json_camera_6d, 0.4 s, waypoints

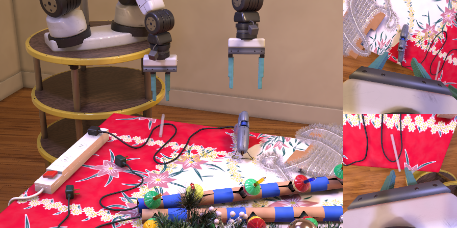R -36 -60 1953, 1 92 40, -100 0 3, 32. L 232 -92 1787, 0 99 17, -99 -2 11, 77. Camera 825, -1 -92 -40
{"right": {"position": [-0.036, -0.060, 1.953], "rotation": [-0.031, 0.401, -0.916, -0.999, -0.003, 0.033], "gripper": 0.032}, "left": {"position": [0.232, -0.092, 1.787], "rotation": [-0.116, 0.168, -0.979, -0.993, -0.020, 0.114], "gripper": 0.077}}

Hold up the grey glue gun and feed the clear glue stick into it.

{"right": {"position": [-0.030, -0.022, 1.977], "rotation": [-0.052, 0.402, -0.914, -0.999, -0.012, 0.052], "gripper": 0.032}, "left": {"position": [0.226, -0.028, 1.762], "rotation": [-0.172, 0.140, -0.975, -0.985, -0.033, 0.169], "gripper": 0.074}}
